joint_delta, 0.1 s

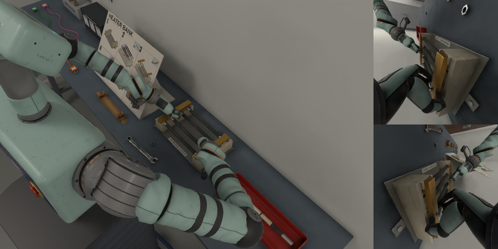R joints 34 51 -66 104 26 -32 -3, 454 -140 52, 63 -10 -77, 15 99 0, 13, tips 14 21 91, 14 56 92, 5 38 53. L joints 58 46 -91 90 25 -11 -1, 491 85 51, 64 -6 -77, 10 100 0, 12, tips 13 -22 91, 15 -55 91, 5 -37 53. Torso joints 393. Base. Camera -108 -540 1011, 46 44 -77, 68 -74 -1

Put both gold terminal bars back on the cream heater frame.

R501500500499501499500504t500498500i500503500m500500500 L497498500496498502499504t500502500i500499500m500500500 B500500500
